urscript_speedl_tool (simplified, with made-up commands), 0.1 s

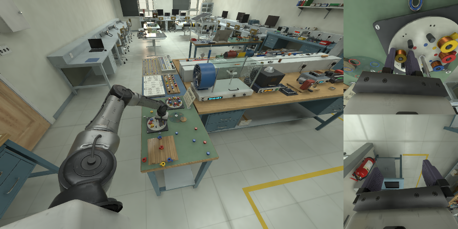R 373 273 -489, 0 100 0, -36 0 93, 94. L -76 719 639, 1 100 1, -98 1 18, 27. Base. Head 69 45. Camera 751, 0 70 71, 100 0 0

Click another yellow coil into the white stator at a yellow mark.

right: speedl(in_tool([0.000, 0.000, 0.000, 0.00, 0.00, 0.00]), a=5)
right: rq_move(0)
left: speedl(in_tool([0.000, 0.000, 0.000, 0.00, 0.00, 0.00]), a=5)
left: rq_move(162)
set_base([0.000, 0.000, 0.00])
set_head([0.00, 0.00])
